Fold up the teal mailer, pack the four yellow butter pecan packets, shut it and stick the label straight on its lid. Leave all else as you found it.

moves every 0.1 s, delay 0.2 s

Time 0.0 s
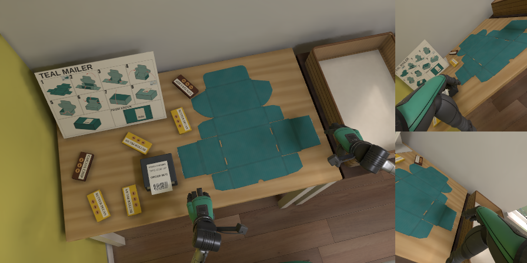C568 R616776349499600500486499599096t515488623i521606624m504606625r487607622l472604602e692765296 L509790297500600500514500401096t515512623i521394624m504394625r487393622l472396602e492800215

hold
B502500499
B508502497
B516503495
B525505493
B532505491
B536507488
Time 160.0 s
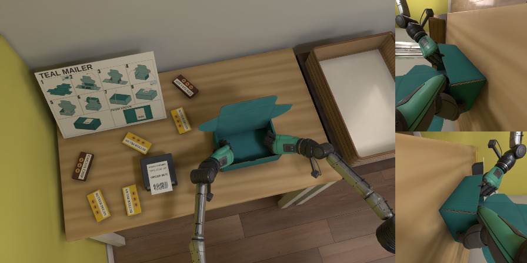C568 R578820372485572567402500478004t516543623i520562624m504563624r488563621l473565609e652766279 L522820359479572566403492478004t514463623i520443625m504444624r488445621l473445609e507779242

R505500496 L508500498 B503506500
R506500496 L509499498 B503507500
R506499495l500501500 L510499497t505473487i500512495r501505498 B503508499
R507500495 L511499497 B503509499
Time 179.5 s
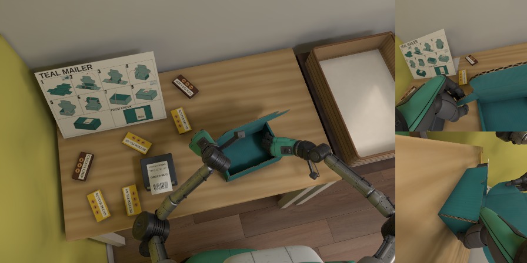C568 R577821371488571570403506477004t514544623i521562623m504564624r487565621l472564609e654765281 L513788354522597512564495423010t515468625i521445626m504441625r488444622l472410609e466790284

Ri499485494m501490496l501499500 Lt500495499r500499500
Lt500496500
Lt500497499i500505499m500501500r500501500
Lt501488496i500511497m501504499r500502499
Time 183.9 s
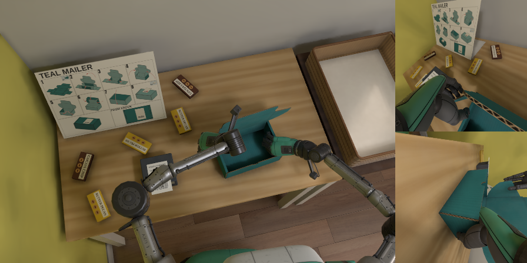C568 R577821372489571570403507478003t514544623i521562623m504563624r487564621l473563609e654765281 L518788354528595516594476474036t515477624i521426625m504427625r487428621l472400605e456738296

L473506467496496505500t500504500i500497500m500496500r500495500l500498499
L464510467493492509500t500507500i500493500m500493500r500490500e481498487
L454513470490488512500t500511500i500488500m500488500r500487500e484484486
L446515473489485515500m500493500e488473486
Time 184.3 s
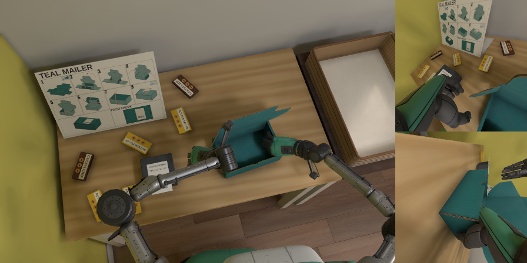C568 R577821372489571570403507478003t514544623i521562623m504563624r487564621l473563609e654765281 L508791340522597513596481478052t515486625i521420626m504419625r488420622l472397603e447738290

L439514475490483514500m500497500e486470482
L436513474491483511500e479485478
Rt507536478i500486495m501491497r501495499 L435508475494484506500e468499468
L434507475496485503500e465508460
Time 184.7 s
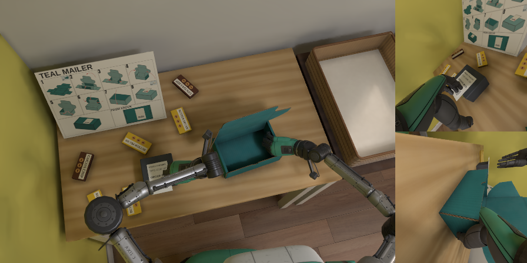C568 R577821372489571570403507478003t514544623i521562623m504563624r487564621l473563609e654765281 L485796329503600503600497501068t515495624i521411626m504411625r487411621l472396602e441728282

L433505476498486502500
L434506476499487501500
L441510478499489501500
L449517482500491501500
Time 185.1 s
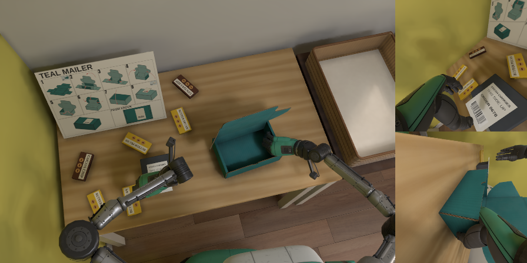C568 R577821372489571570403507478003t514544623i521562623m504563624r488563621l473563609e654765281 L458798318501600500598499520069t515495624i521411626m504411625r487411621l472396602e426733264

L462528487500494501500
L474536492l500501500
L487528496l500502501
L495514499l500502501
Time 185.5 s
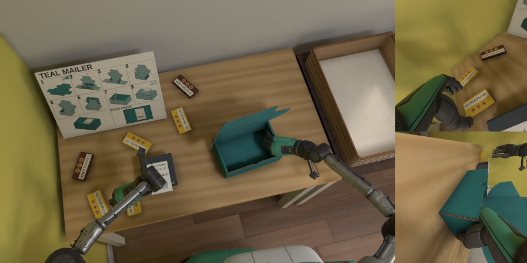C568 R577821372489571570403507478003t514544623i521562623m504563624r488563622l473563609e654765281 L442808312500600501596499528069t515495624i521411626m504411625r487411621l472396603e420740252

Ll500503502
Ll500503502
L500500502l500503502
L501505502l500503502
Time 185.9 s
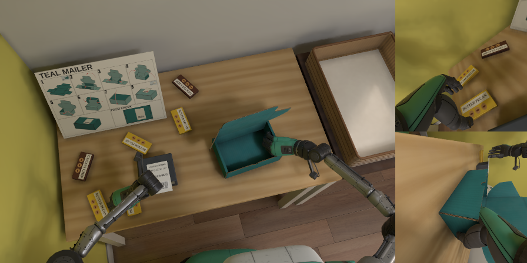C568 R577821372489571570403507478003t514544623i521562623m504563624r488563622l473563609e654765281 L441812311500600501596500528069t515495624i521411626m504411625r487411621l472400604e420741251

L502516501l500503502
L503526500t500496500i500503500m500504500r500505500
L503529501i500504500m500505500l500504502
L503527501499501500500t500496500m500505500r500505500l500502501
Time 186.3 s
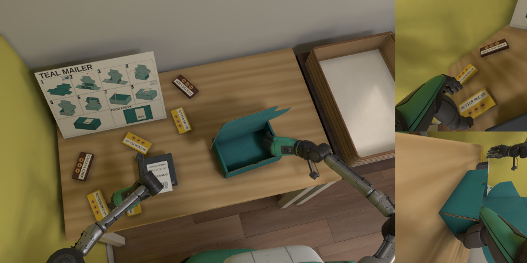C568 R577821372489571570403507478003t514544623i521562623m504563624r488563622l473563609e654765281 L441817311500600500596500528068t515495624i521412626m504412625r487412622l472404606e420742253

L501523501t500496500i500504500m500505500r500505500
L500517501t500496500i500504500m500505500r500505500l501504501
L500509501t500496500i500504500m500505500r500505500
Lt500496500i500504500m500505500r500505500l500504501
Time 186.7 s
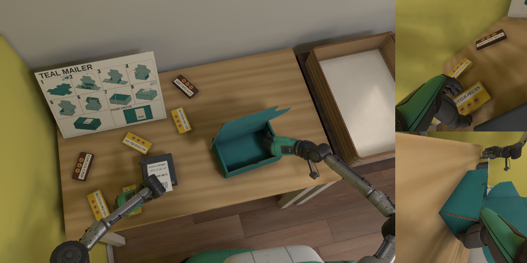C568 R577821372489571570403507478003t514544623i521562623m504563624r488563622l473563609e654765281 L442826311500600500596500527056t515489624i521417626m504419625r487419622l472407608e422744257

Lt500496500i500505500m500505500r500505500l500507501
Lt500501500i500505500m500505500r500505500l500507501
Li500505500m500499500r500501500l500506500
Li500506500m500499500r500499500l500504500
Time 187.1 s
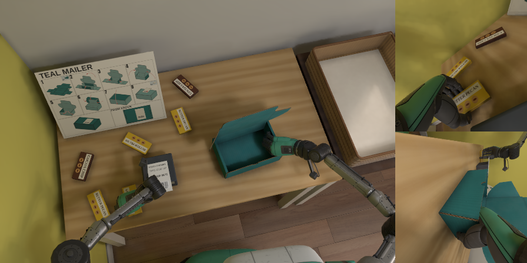C568 R577821372489571570403507478003t514544623i521562623m504563624r488563622l473563609e654765281 L442827311500600500596500527050t516488625i521423626m504424626r487424622l473415609e422744257

Li500503500l500504500
Lt500494500m500503500r500501500l500509500
Lt500489499i500503499m500504499r500501500l500509500
Li500504499m500504499
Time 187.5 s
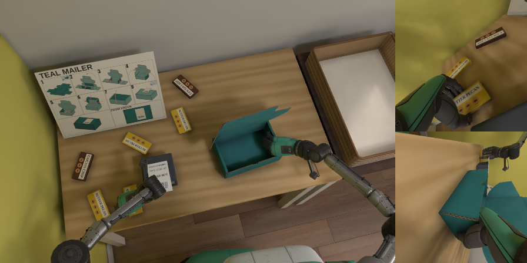C568 R577821372489571570403507478003t514544623i521562623m504563624r488563622l473563609e654765281 L442827311500600500596500527050t515490625i521425626m504423626r487424622l472422609e422744257

Ri499486495l501500500 Lt500490499i500506499m500504499r500501500l500504500
L499500501i500507499
hold
Rl499499500 Lr500502500
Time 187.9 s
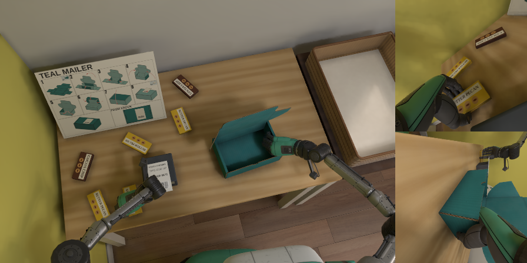C568 R577821372489571570403507478003t514544623i521562623m504563624r488563622l474563609e654765281 L442827311500600500596500527047t515487624i521425626m504425625r487424622l472429609e422744257

hold
hold
L499473501
Rr500494498l500501500 L499446501
L505435503500502500500
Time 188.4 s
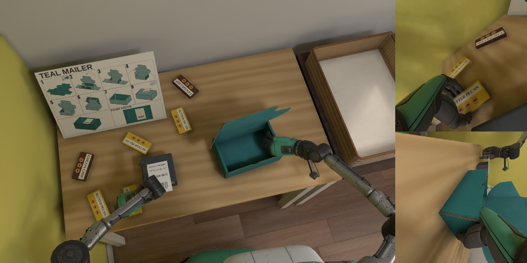C568 R577821372489571570403507478003t514544623i521562623m504563624r488563621l473563609e654765281 L442824311500600500596500527047t515487624i521425626m504425625r487425622l472430609e421744255

L516446505500506500500
Rr501495498l500499500 L534462512500511500500
L549476517500515500500
L561488520499520500500e521483545
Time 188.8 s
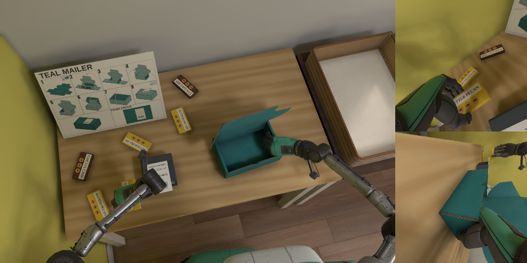C568 R577821372489571570403507478003t514544623i521562623m504563624r488563621l473564609e654765281 L451801314500600501598500517047t515487624i521425626m504425625r487425622l472430609e421740253

L567494520499523500500e526483547
L569498520500525500500e532485548
L570499519500527500500e535489545
L570502517500529500500e536492541
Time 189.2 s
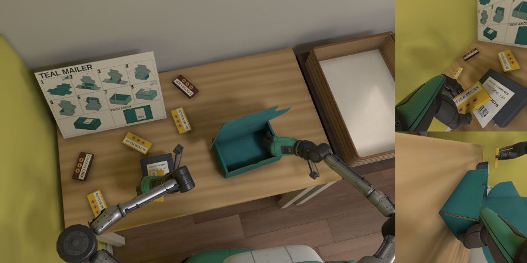C568 R577821372489571570403507478003t514544623i521562623m504563624r488563621l473563609e654765281 L474798320499600500600501490047t515487624i521426626m504425625r487425622l472430609e431733272

L570502517500530499500e539494537
L569504518500530499500e540494533
L568502519500531499500e542495529
L566501521500531499500t501490499e540495524
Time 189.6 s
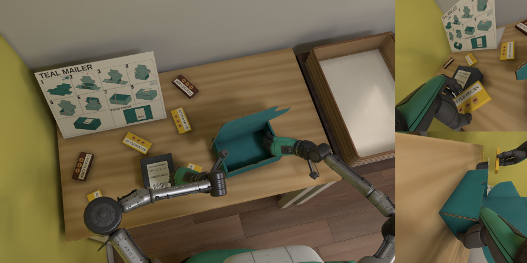C568 R577821372489571570403507478003t514544623i521562623m504563624r488563621l473563609e654765281 L501799327499600500588501452047t515487624i521426626m504425625r487425622l472430609e446731288

L564501523500531499500
L561500528500530499500
L556502533500529499500
L547504543500524499500e529503511
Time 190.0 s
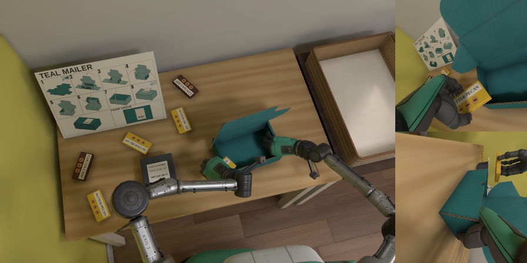C568 R577821372489571570403507478003t514544623i521562623m504563624r488563621l473563609e654765281 L527799335499600500560500420047t516487624i521425626m504425625r487425622l472430609e462730297

L537509551501519499500
L526523548501513499500
L516540538501508500500
L508551525e519529507
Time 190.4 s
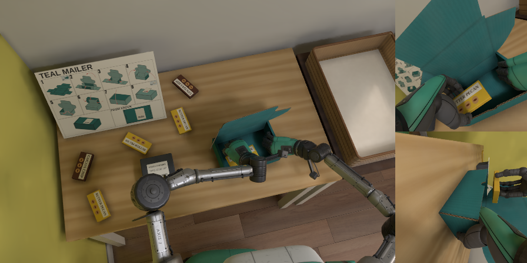C568 R577821372489571570403507478003t514544623i521562623m504563624r488563621l473563609e654765281 L544803352500600499536500407047t516487624i521425626m504425625r487425622l472430609e474733301

L503553516501501499500e516527505
L500543509
L498530506
L498515503
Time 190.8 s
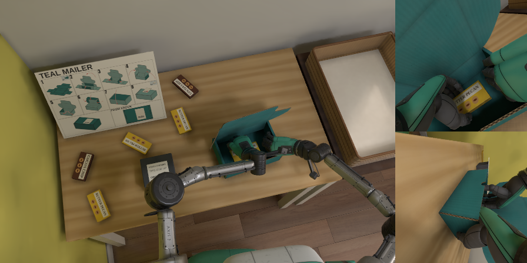C568 R577821372489571570403507478003t514544623i521562623m504563624r488563621l473563609e654765281 L546822359500600499533500406047t516487624i521425626m504425625r487425622l472430609e481743304

hold
hold
hold
hold
L499501502
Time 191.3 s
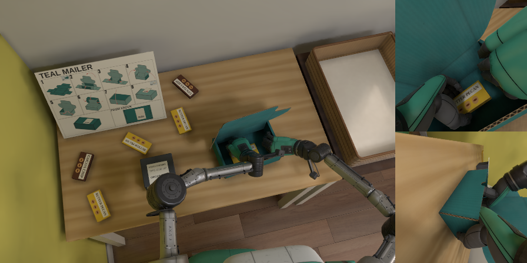C568 R577821372489571570403507478003t514544623i521562623m504563624r488563621l473563609e654765281 L546826359500600500533500406047t516487624i521425626m504425625r487425622l472430609e481746304

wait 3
Lt500495500i500503500m500501500
L500501501t500499500i500501500m500501500r500501500
Lt500501500i500499500m500499500r500499500l500499500
Lt500501500i500498500m500498500r500498500l500498500
